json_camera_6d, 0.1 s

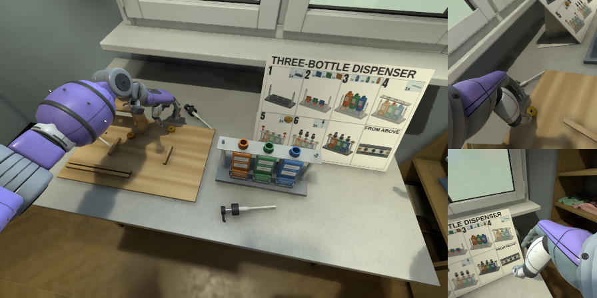R 465 0 406, -42 7 90, 74 -55 39, 31, tips 15 15 124, 15 78 125, 6 43 74, -10 40 66. L -185 -97 695, 0 58 81, -68 60 -43, 35, tips 15 -22 124, 24 -72 125, 6 -72 125, -10 -40 66. Base. Head 3 54. Camera 572, 0 -58 -81
{"right": {"position": [0.465, 0.000, 0.406], "rotation": [-0.526, -0.831, -0.181, 0.737, -0.552, 0.391], "gripper": 0.031, "thumb": [0.015, 0.015, 0.124], "index": [0.015, 0.078, 0.125], "middle": [0.006, 0.043, 0.074], "ring": [-0.010, 0.040, 0.066]}, "left": {"position": [-0.185, -0.097, 0.695], "rotation": [0.734, 0.550, -0.400, -0.680, 0.596, -0.427], "gripper": 0.035, "thumb": [0.015, -0.022, 0.124], "index": [0.024, -0.072, 0.125], "middle": [0.006, -0.072, 0.125], "ring": [-0.010, -0.040, 0.066]}, "base": [0.000, 0.000, 0.000], "head": [0.051, 0.948]}

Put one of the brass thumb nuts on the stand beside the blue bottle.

{"right": {"position": [0.465, 0.000, 0.406], "rotation": [-0.526, -0.831, -0.181, 0.737, -0.552, 0.391], "gripper": 0.030, "thumb": [0.015, 0.015, 0.124], "index": [0.015, 0.078, 0.125], "middle": [0.006, 0.043, 0.074], "ring": [-0.010, 0.040, 0.066]}, "left": {"position": [-0.185, -0.094, 0.700], "rotation": [0.734, 0.549, -0.400, -0.679, 0.596, -0.428], "gripper": 0.035, "thumb": [0.015, -0.021, 0.124], "index": [0.024, -0.072, 0.125], "middle": [0.006, -0.072, 0.125], "ring": [-0.010, -0.040, 0.067]}, "base": [0.000, 0.000, 0.000], "head": [0.049, 0.946]}
